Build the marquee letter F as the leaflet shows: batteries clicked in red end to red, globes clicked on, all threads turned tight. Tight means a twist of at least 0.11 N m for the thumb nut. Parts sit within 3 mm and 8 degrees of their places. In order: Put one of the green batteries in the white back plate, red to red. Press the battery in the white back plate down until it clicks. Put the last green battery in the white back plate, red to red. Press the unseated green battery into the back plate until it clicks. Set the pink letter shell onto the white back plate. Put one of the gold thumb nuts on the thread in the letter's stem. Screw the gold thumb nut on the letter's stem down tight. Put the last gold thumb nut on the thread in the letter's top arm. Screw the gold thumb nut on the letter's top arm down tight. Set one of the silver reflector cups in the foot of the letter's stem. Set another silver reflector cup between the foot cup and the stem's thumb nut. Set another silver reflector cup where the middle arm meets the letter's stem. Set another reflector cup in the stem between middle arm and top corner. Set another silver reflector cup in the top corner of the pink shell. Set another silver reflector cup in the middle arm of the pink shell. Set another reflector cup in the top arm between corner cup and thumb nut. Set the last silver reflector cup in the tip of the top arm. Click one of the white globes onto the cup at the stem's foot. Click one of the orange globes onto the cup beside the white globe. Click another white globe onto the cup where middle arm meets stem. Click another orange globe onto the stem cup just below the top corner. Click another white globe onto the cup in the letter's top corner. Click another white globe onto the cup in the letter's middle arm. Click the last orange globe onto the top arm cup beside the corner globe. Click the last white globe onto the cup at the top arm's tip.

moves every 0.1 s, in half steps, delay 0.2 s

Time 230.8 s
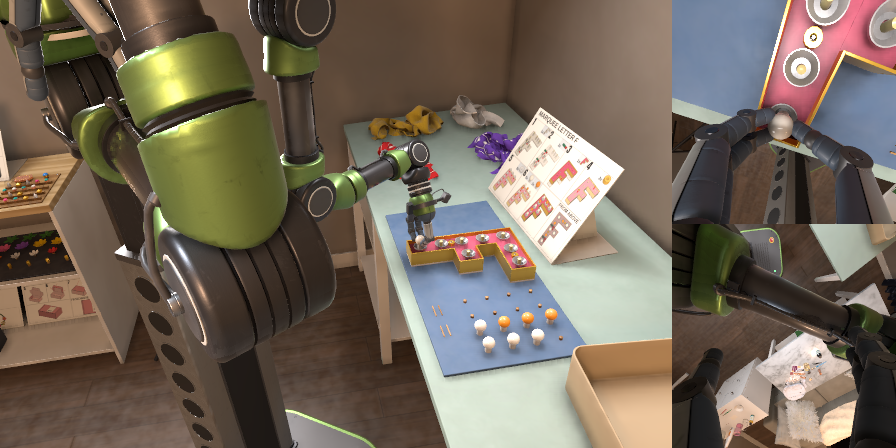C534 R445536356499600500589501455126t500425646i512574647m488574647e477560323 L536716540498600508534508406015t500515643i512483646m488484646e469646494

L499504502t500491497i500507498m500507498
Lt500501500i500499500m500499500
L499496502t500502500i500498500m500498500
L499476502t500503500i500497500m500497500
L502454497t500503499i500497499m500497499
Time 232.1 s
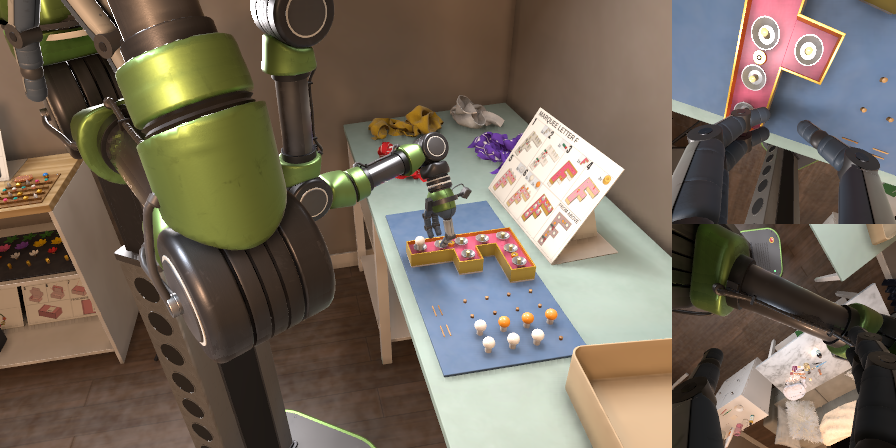C534 R445536356499600500589501455126t500425646i512574647m488574647e478560323 L549705524498600508536508407028t500523645i512477646m488477647e468646495

L602512370495496497500
L602514370495496497500
L602518370495494497500
L601524371
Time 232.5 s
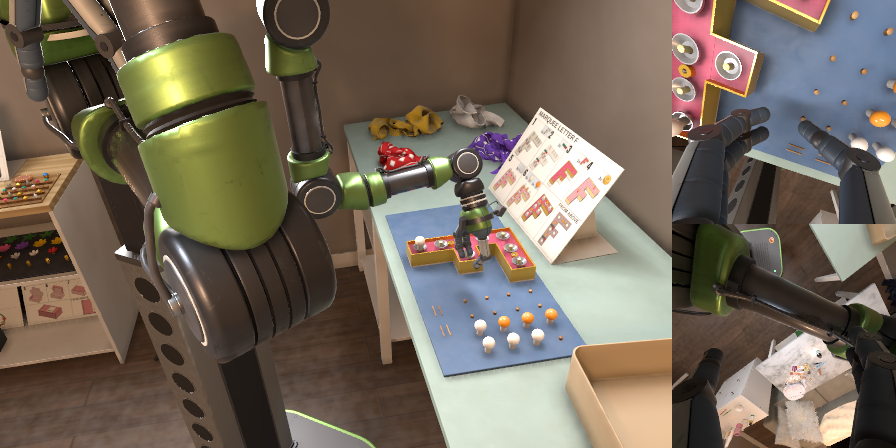C534 R445536356499600500589501455126t500425646i512574647m488574647e477560323 L567707500498600506538506408030t500524645i512477646m488477647e478646499

L594530381495496497500
L582536397495496497500
L559538425
L538538453497496498500
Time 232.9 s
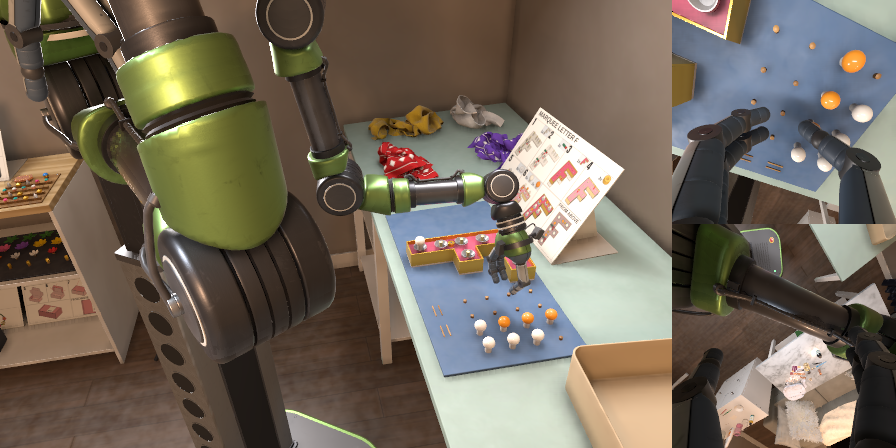C534 R445536356499600500589501455126t500425646i512574647m488574647e477560323 L583711479498600504540504409030t500524645i512477646m488477647e493644498

L519526479
hold
L501504498
hold
